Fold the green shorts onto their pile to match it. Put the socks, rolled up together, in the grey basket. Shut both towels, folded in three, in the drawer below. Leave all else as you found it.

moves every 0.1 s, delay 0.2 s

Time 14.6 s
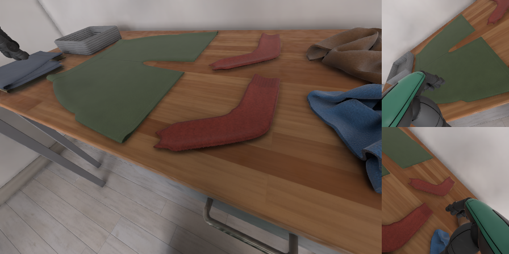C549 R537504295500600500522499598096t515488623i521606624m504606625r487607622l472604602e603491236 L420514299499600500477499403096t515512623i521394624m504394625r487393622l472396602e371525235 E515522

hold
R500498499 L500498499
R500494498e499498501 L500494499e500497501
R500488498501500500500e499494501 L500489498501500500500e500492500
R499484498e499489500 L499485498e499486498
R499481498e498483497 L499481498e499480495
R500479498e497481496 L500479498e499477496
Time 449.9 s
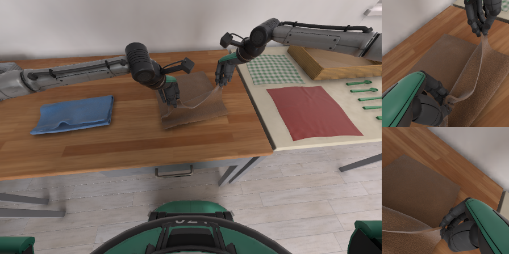C557 R528590362487596477464517592000t515548621i520560626m504551622r487552622l473554609e601525287 L487594336516597482487484402000t514458623i521443625m504443625r487448622l473445610e397538284 E500549

R505486484503501500500 L505490487504508500500
R505487483503500500500 L505492486504508500500
R505490483502500501500 L505494486503508501500e496495497
R505492482502500501500 L505496486503508501500e496495497
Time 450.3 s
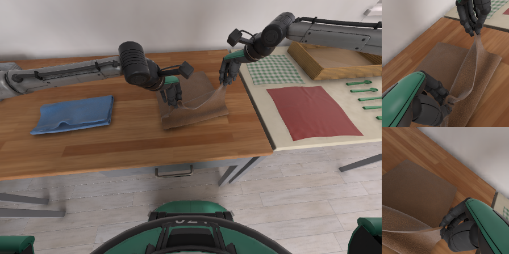C557 R530584356486597482465512593000t515548621i520560626m504551622r487552622l473554609e606523282 L488590332515598486477490403000t514457623i521443625m504443625r487448622l472446610e395537283 E500549

R506494480503500501500 L506499485503507500500
R507496478503500501500 L506503483503507499500
R507496476502501501500 L506505481502507500500
R507496475502501501500 L505506481502507500500
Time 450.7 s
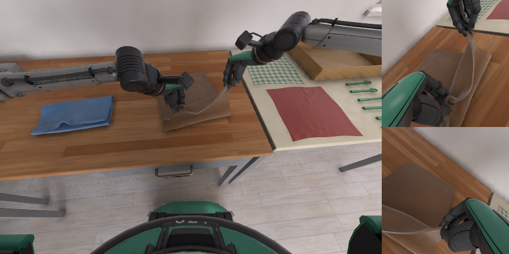C557 R533581347484598487465507594000t515548621i520560626m504551622r487552622l473554609e614523273 L491589325513599490465495406000t514457623i521443625m504443625r487448622l472446610e393537281 E500549

R507497478502501501500 L505507484502507500500
R505498484502500501500 L504507487502507500500
L502506494500503500500
R499501503499499499500e497496505 L499505502498497500500
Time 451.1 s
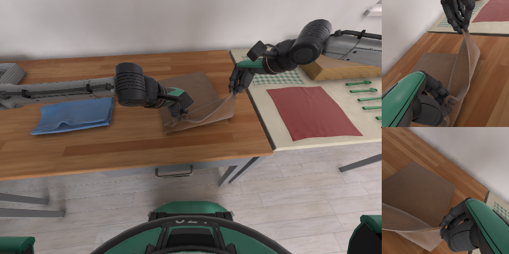C557 R536580338483598491467503594000t515548621i520560626m504551622r487552622l473554609e619524264 L493592318512599492456498410000t515457623i521443625m504443625r487448622l472446610e392538279 E500549

R496504514497499499500e490494516 L497504510496493500500e504499505
R493505522496499499500 L495504514495491501500
R493505523496499499500 L496503515495491501500
R494506520497500499500 L496504513496492500500
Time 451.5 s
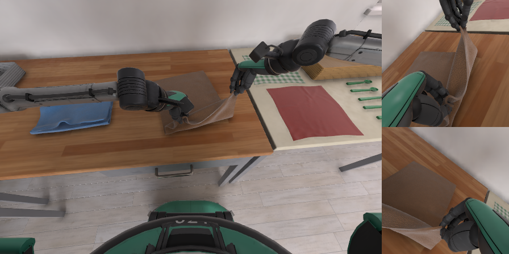C557 R536580339483598490466504594000t515548621i520560626m504551622r487552622l473554609e618522267 L493593318512599490459496409000t514457623i521443625m504443625r487448622l472446610e393538280 E500549

R494507518497500499500 L497504512496492500500
R494508518497500499500 L497504511496492500500
R495509518497500499500 L497504512496492500500
R495510518497499499500 L497504512496491500500
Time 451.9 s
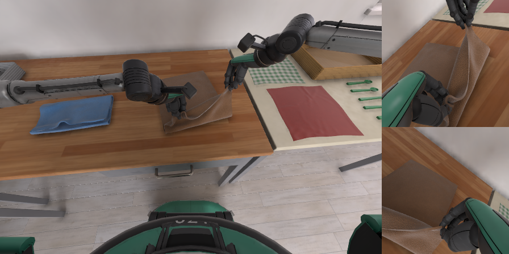C557 R533583348485598484465510593000t515548621i520560626m504551622r487552622l473554609e611522276 L491595324513598485470489405000t514458623i521443625m504443625r487448622l472446610e395539282 E500549

R495511517497499499500 L497504512495491500500
R495511517498500499500 L497505511495492500500
R495512516498500499500 L497505511496492501500
R495512515497500500500e484503513 L498505511496492500500
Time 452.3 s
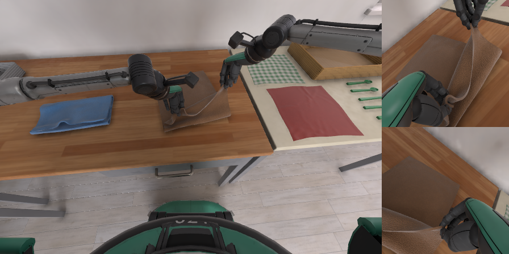C557 R530588356487597478464516592000t515548621i520560626m504551622r487552622l473554609e603524284 L490597330516597479484482403000t514458623i521443625m504443625r487448622l472446610e398540285 E500549

R496513515497500500500 L498506511496493500500
R496513514498500499500 L497506510496494500500
R496515513 L497507509496494499500
R496514513499500499500 L497506510497494499500
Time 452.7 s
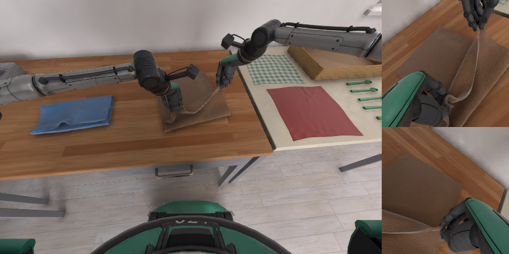C557 R528593362487596474464520591000t515548621i520560626m504551622r487552622l473554609e598526289 L489600334517595475493476403000t514458623i521443625m504443625r487448622l472446610e401541286 E500549

R496515513498500499500 L497507510497494500500
R496516512498500499500 L498507509496494500500
R497516510 L498507508496495499500
R497513508499500499500 L498505507497496499500
